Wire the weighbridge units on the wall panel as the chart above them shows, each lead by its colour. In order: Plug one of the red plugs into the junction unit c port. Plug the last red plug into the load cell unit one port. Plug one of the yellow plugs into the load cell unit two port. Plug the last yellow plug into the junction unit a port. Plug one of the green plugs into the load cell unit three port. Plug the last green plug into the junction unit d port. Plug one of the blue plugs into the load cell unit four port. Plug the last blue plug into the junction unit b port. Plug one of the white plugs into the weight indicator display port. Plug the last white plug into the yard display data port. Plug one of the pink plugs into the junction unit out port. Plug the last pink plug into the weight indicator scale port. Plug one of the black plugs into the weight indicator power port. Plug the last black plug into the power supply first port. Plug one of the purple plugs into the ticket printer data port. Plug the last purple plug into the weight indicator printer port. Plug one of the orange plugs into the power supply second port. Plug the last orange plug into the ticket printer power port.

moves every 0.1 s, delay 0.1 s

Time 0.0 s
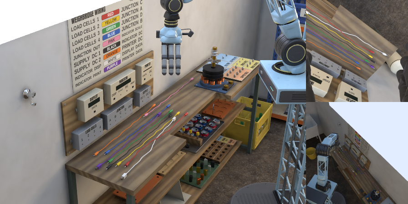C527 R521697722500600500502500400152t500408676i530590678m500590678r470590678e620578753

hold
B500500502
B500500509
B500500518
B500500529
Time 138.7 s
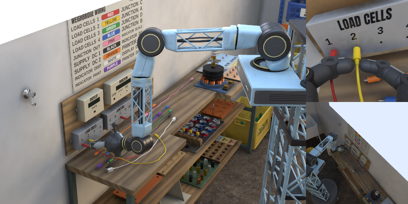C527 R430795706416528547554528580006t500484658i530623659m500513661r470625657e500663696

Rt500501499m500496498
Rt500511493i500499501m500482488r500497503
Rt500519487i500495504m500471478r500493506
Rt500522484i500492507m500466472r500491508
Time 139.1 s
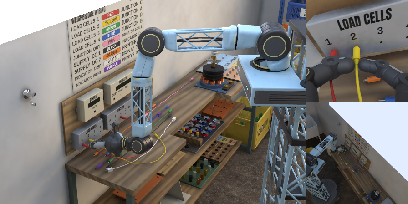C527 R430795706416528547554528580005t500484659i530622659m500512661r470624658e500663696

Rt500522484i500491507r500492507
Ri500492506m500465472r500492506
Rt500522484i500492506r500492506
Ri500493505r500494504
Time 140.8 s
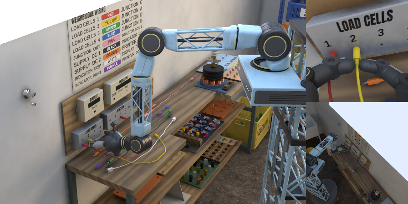C527 R429795707416528547554527580005t500485659i530607671m500513662r470606672e500663697

R493499505t500521485i500502498m500466473r500501499
R495499504t500514491i500505496m500477484r500507495
R496499503t500502497i500514489m500494494r500514490
R497499502t500497499m500504498r500516488
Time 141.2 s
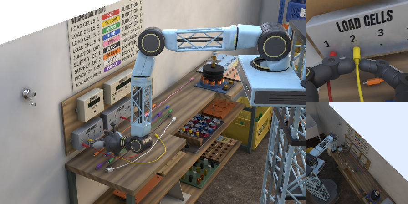C527 R429795707416528547554527580005t500485658i530605672m500513662r470609669e500663697

Rt500496500r500510492
Rt500496500i500509493m500505500r500507494
Ri500506495r500504496
Ri500506495m500501500
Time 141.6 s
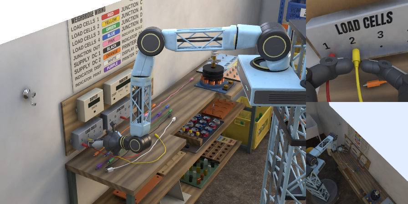C527 R429795708416528547554528580012t500481658i530616664m500517660r470623659e500663697

Ri500505496
Rr500504497
Ri500505496r500503497
R500500499i500505496r500504497
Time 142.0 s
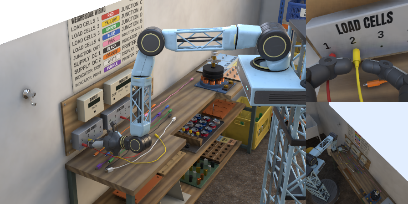C527 R429795708416528547554528580013t500481657i530621661m500517660r470623659e500663697

Rt500500501r500501499
hold
Ri500502498
Rr500502498
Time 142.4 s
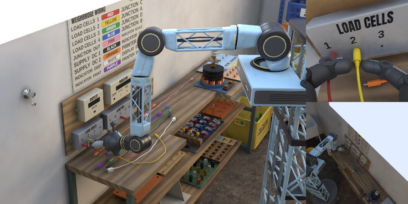C527 R429795708416528547554528580013t500481658i530623659m500517660r470623659e500663697

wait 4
R507494498t500501500
R515487496
R522481495
R526479498499501499500e500476498
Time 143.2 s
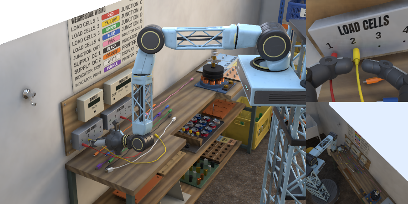C527 R432791707416528547554528580013t500481658i530623659m500517660r470622659e500661697

R533481507498503495500
R539484516497504492500
R545490523497505489500i500503497
R547494526496506489500
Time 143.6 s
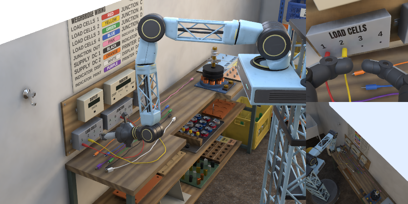C527 R447785710420536549558526577012t500482658i530623659m500517660r470622659e500649699

R547497527496507488500
R548498527496507488500
R547498527496506488500
R548499527495506488500
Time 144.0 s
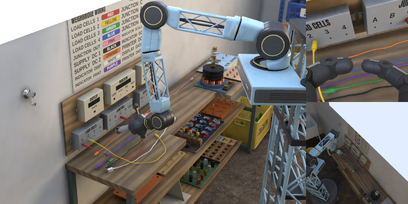C527 R466783721431550552568519570012t500482658i530622659m500517660r470622659e503638709

R547499527495506488500e512477524
R548499527495507487500e513477523
R547499527496506487500e513478522
R547499528496506488500e513479524
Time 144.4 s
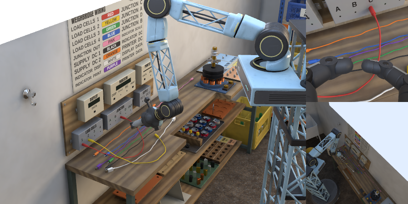C527 R485783731445564554576512563012t500482658i530622659m500517660r470622659e508629719

R547503527495506488500
R546506526495507487500
R543515524495507486500
R538524522496507486500
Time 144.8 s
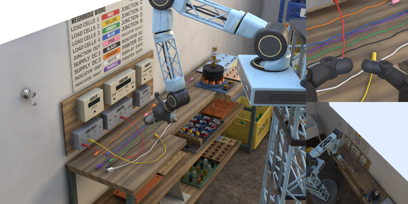C527 R504785742461575553582502557012t500482658i530622659m500517660r470622659e513623729

R527534518496506488500
R516538515496505490500
R504536513497503494500
R496531511499502497500
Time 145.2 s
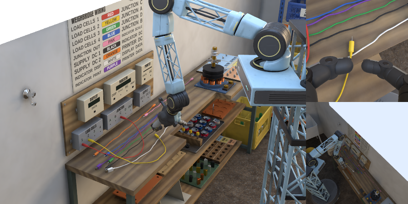C527 R514799749477583551586492550012t500482658i530622659m500517660r470622659e514629736

R491525509
R490519507500500499500
R494511505
hold
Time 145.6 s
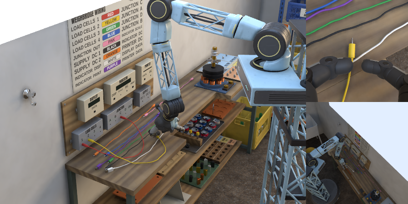C527 R511809753479583551586491550012t500482658i530622659m500517660r470622659e512638737

hold
hold
R496503502
R492506504499499500500
R492509504
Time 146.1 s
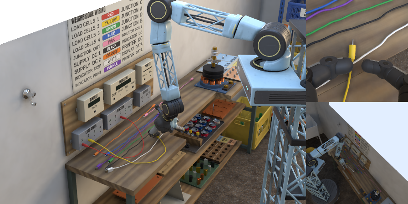C527 R510809753479583551586491550012t500482658i530622659m500517660r470622659e512639737

R495509503
R498509501
R499508500
R500505500
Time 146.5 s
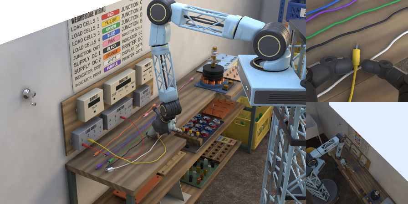C527 R508813755479584550586491550012t500482658i530622659m500517660r470622659e512642738

hold
hold
hold
hold
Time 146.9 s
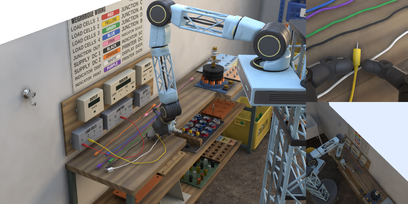C527 R508814755479584550586491550012t500482658i530622659m500517660r470622659e512643738

hold
R500500501
hold
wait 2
Ri500502498r500502498
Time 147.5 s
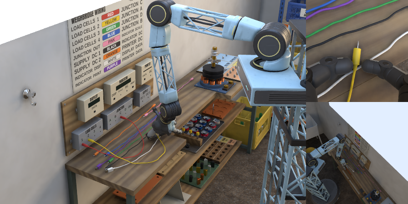C527 R508814755479584550586491550012t500482658i530622659m500517660r470622659e512643738

Rt500504500m500496500
Rt500505500m500495500
Ri500503497
Rt500504500m500495500
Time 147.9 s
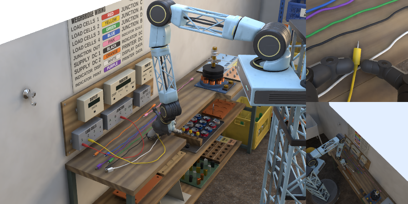C527 R508814755479584550586491550007t500484658i530621660m500515660r470622660e512643738

Rt500501498i500503497m500496498
Rt500505496i500500499m500489494r500499500
Rt500510493i500496503m500483489r500496503
Rt500511492i500494505m500482488r500493506
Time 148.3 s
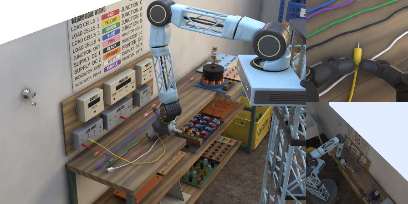C527 R508814755479584550586491550005t500485658i530620661m500513660r470621661e512643738

Rt500512492i500494504m500481488r500494504
Ri500496503r500495503
Ri500496503r500496503
Ri500494504r500492505
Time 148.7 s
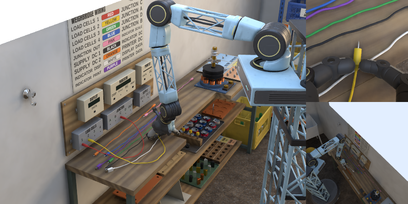C527 R508814755479584550586491550005t500485658i530611668m500513660r470611668e512643738

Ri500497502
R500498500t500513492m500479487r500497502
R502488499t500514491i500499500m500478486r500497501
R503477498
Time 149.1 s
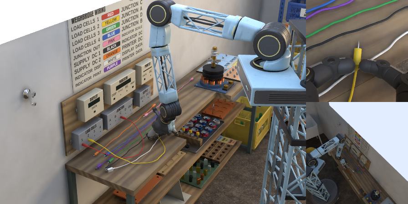C527 R508814755479584550586491550005t500485658i530607671m500513660r470604672e512643738

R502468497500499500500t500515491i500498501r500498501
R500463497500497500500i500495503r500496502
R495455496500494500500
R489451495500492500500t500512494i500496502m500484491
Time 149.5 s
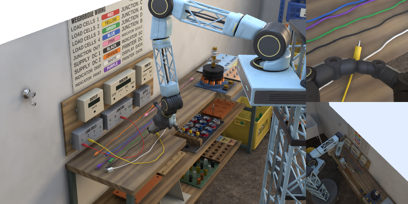C527 R509803754478584550585491552000t500489656i530605672m500506656r470602673e514632737

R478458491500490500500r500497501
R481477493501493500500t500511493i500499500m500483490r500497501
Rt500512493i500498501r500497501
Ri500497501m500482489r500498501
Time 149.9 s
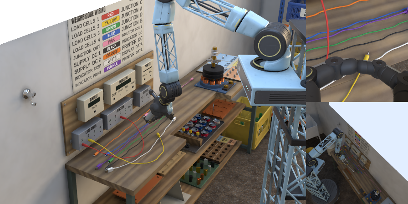C527 R503787751472584547579492561000t500490657i530601674m500507657r470598675e517615733

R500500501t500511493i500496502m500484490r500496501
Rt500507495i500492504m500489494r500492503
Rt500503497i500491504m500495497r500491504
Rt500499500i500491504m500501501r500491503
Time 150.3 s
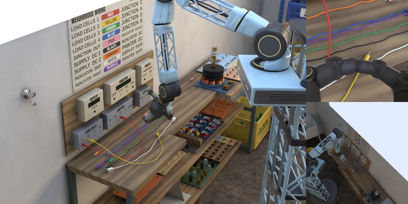C527 R502787751472583548578491562000t500490657i530596676m500507657r470592677e517615732

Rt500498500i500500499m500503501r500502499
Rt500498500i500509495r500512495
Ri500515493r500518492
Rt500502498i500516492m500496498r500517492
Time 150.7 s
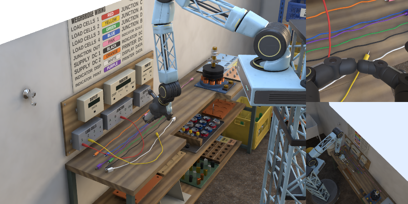C527 R502787751472583548578491562000t500487657i530592677m500510658r470590678e517615732

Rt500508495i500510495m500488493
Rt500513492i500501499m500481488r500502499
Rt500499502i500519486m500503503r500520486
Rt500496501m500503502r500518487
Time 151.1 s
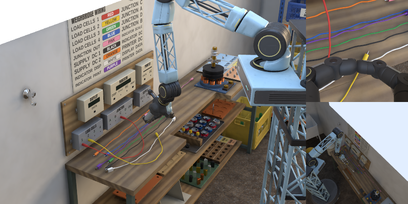C527 R502787751472583548578491562000t500489656i530606671m500507657r470606671e517615732

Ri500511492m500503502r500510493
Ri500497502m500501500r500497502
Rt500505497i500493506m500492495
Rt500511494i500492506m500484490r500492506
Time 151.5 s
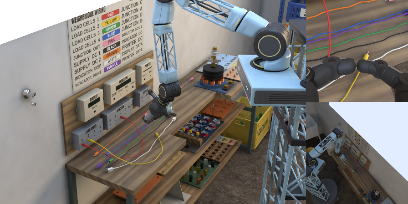C527 R502787751472583548578491562001t500486657i530620661m500510659r470619662e517615732

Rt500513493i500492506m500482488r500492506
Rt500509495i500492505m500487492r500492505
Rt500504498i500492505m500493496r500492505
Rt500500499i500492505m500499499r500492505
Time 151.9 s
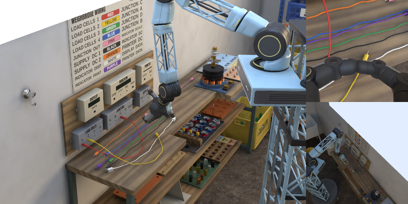C527 R502787751472583548578491562000t500489655i530610668m500506657r470610668e517615732

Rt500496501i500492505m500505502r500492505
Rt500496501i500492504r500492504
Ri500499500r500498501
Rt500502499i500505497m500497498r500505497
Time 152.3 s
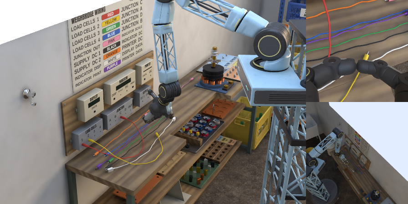C527 R502787751472583548578491562000t500486656i530601674m500510658r470601674e517615732

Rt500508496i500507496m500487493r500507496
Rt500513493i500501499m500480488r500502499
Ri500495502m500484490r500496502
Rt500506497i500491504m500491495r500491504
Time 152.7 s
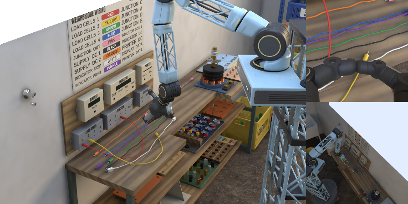C527 R502787751472583548578491562000t500488655i530605671m500506656r470605671e517615732

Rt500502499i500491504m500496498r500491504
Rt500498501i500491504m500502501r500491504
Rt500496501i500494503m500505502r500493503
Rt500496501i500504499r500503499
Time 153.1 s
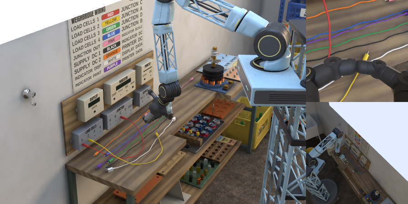C527 R502787751472583548578491562000t500488656i530595676m500507657r470595676e517615732

R501500500500501500500i500511495r500510495
R504503500500504500500t500500501i500532480m500502502r500532480
R508507500500507500500t500497501m500505502
R513512500500511500500t500498501i500517488r500519486
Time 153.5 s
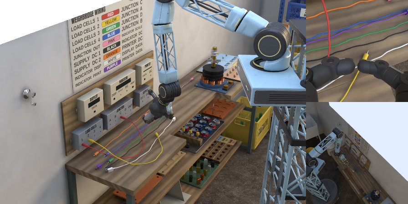C527 R502787751473583548580491560003t500484656i530605671m500511659r470604671e517616732

R516515501500515500500t500497501i500506495m500504501r500507494
R518517501500517500500
R517518501500517500500t500498501m500502500
R516521502500516499500
